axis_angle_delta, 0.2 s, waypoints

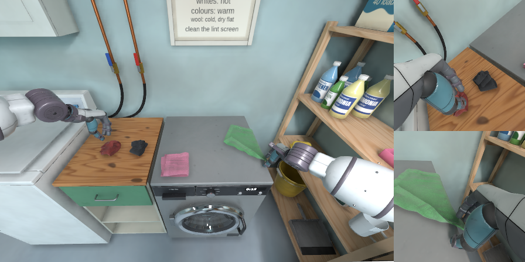R 671 -370 885, 19 28 -94, 80 -60 -1, 44, tips 22 25 153, 30 90 154, 6 90 155. L 692 430 1047, 0 0 -100, -99 17 -1, 14, tips 21 -41 153, 29 -76 155, 6 -76 155. Base. Head 0 40. Camera 160 0 1517, 76 0 -64, 0 -100 0

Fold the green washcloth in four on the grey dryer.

right position: 0.3 0.4 -1.4; rotation: -0.28 -0.87 -0.40 0.1; gripper: 4.4; thumb: 0.0 0.1 0.1; index: 0.0 0.1 0.0; middle: 0.0 0.0 -0.1
left position: 0.0 0.0 0.0; gripper: 1.4; thumb: 0.0 0.0 0.0; index: 0.0 0.0 0.0; middle: 0.0 0.0 0.0
base: 0.0 0.0 0.0
